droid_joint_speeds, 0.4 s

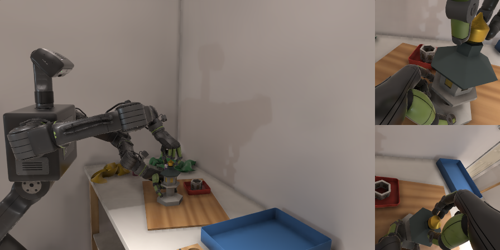R joints 105 2 -100 86 -107 97 -65, 501 40 185, -2 2 -100, 84 -53 -3, 30, tips 14 24 124, 24 69 125, 6 69 125, -10 40 65, -21 39 60. L joints 58 38 -88 118 5 -76 141, 492 58 39, 40 -55 -74, -81 -58 -1, 46, tips 23 -5 124, 18 -89 125, 6 -44 73, -10 -41 65, -22 -39 58. Torso joints 384. Base. Camera 394 -1138 569, 15 97 -18, 99 -14 3

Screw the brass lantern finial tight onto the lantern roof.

[-0.12, 0.58, 0.12, 0.50, -0.27, -0.94, -1.50, 0.76, 0.002, 0.013, 0.000, 0.000, -0.010, 0.000, 0.000, -0.011, 0.000, 0.000, 0.000, 0.000, 0.000, 0.000, 0.000, 0.00, 0.00, 0.00, 0.00, 0.00, 0.00, 0.00, 0.55, 0.000, 0.000, 0.000, 0.000, 0.000, 0.000, 0.000, 0.000, 0.000, 0.000, 0.000, 0.000, 0.000, 0.000, 0.000, 0.001, 0.000, 0.000, 0.000]
